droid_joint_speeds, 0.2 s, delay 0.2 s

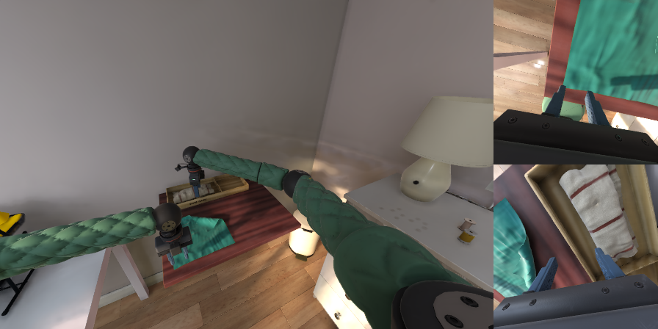R joints 72 29 -71 78 71 -95 -27, 927 -139 92, 1 0 -100, 95 -30 1, 71. L joints 80 32 -97 119 76 -84 89, 607 5 44, 0 0 -100, 2 -100 0, 38. Torso joints 663. Base. Camera 147 -41 650, 79 -39 -48, -45 -89 0

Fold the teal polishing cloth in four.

[-0.26, 0.33, 0.15, 0.76, -0.03, -0.12, 1.27, 0.46, 0.00, 0.00, 0.00, 0.00, 0.00, 0.00, 0.00, 0.66, 0.000, 0.000, 0.000, 0.00]
